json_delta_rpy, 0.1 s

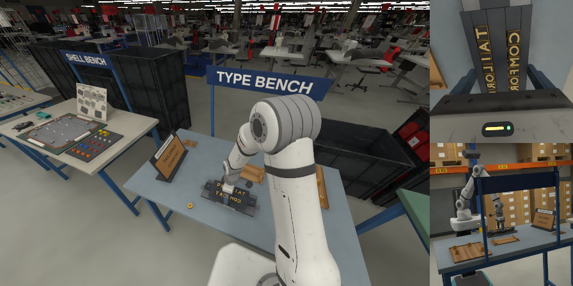R 391 265 47, 1 0 -100, -100 -2 -1, 100. Base. Head 23 42. Camera 1 183 753, 68 29 -67, 39 -92 0

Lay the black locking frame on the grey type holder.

{"arm": {"position": {"x": 0.2, "y": -0.9, "z": -1.6}, "grip": 0.82}}
